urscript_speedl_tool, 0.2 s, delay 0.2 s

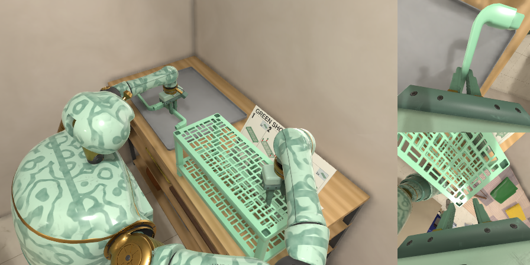R 212 695 479, 0 100 -1, 100 1 4, 42. L -135 931 1166, 2 100 2, -77 2 -63, 13. Base. Camera 1825, -1 68 73, 100 1 0

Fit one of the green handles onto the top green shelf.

speedl(in_tool([-0.001, 0.004, -0.009, 0.00, 0.00, 0.00]), a=5) # right
rq_move(158) # right
speedl(in_tool([-0.001, 0.000, -0.010, 0.00, 0.00, 0.00]), a=5) # left
rq_move(255) # left
set_base([0.000, 0.000, 0.00])
